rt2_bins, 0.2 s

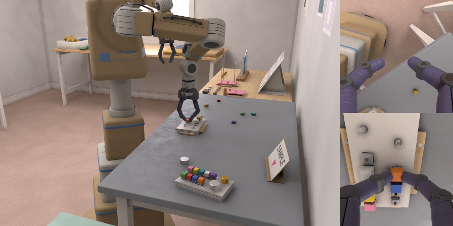R 281 -145 880, 0 0 -100, -82 57 0, 9, tips 0 -13 144, 0 13 145. L 305 321 1062, 0 1 -100, 94 33 0, 32, tips 0 24 147, 0 -24 147. Base. Camera -132 -1377 1378, 24 91 -34, 97 -26 -1

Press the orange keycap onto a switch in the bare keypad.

0 128 128 129 128 128 128 255 128 124 131 128 135 134 128 128 128 128 128 128 191 128 128 128 128 128 128 128 128 128
